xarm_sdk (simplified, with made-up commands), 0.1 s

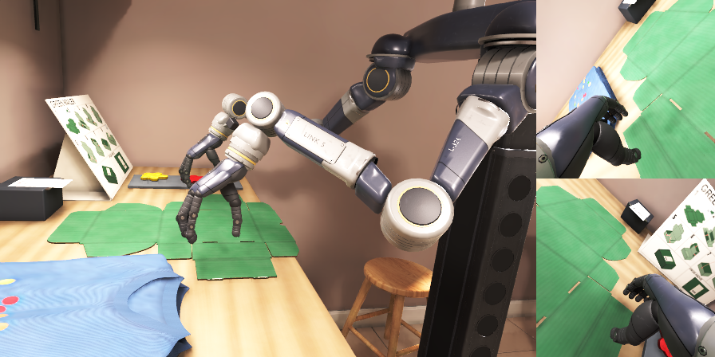R 563 -315 57, -12 0 -99, 99 4 -12, 65, tips 15 7 124, 21 87 126, 4 87 125, -12 87 122, -27 89 109. L 560 102 66, -11 16 -98, -99 6 12, 64, tips 15 -8 125, 21 -87 126, 4 -87 125, -12 -87 122, -27 -89 109. Base. Camera 618 763 331, -22 -95 -23, -98 21 7
right.set_servo_cartesian([562.9, -315.4, 56.7, -173.0, -0.2, 92.1])
right.set_gripper_position(574)
right.move_thumb(15.0, 6.8, 124.4)
right.move_index(21.0, 86.6, 125.8)
right.move_middle(4.1, 86.8, 125.4)
right.move_ring(-12.4, 87.1, 121.7)
right.move_little(-27.2, 88.9, 109.2)
left.set_servo_cartesian([560.1, 101.7, 66.2, 172.9, 8.9, -94.4])
left.set_gripper_position(566)
left.move_thumb(15.2, -7.7, 124.8)
left.move_index(21.0, -86.5, 125.7)
left.move_middle(4.1, -86.7, 125.4)
left.move_ring(-12.4, -87.0, 121.6)
left.move_little(-27.3, -88.9, 109.2)
base.move(0.0, 0.0, 0.0)

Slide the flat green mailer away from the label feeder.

right.set_servo_cartesian([572.6, -316.1, 37.1, -172.3, -0.1, 90.6])
right.set_gripper_position(572)
right.move_thumb(14.6, 7.4, 124.7)
right.move_index(21.0, 86.5, 125.8)
right.move_middle(4.0, 85.8, 125.4)
right.move_ring(-12.5, 86.7, 121.7)
right.move_little(-27.0, 89.5, 108.9)
left.set_servo_cartesian([567.2, 98.7, 52.9, 172.3, 17.8, -94.5])
left.set_gripper_position(567)
left.move_thumb(15.2, -7.4, 125.0)
left.move_index(20.9, -87.1, 125.7)
left.move_middle(4.1, -85.7, 125.4)
left.move_ring(-12.4, -86.9, 121.6)
left.move_little(-27.0, -89.5, 108.8)
base.move(0.0, 0.1, 0.0)
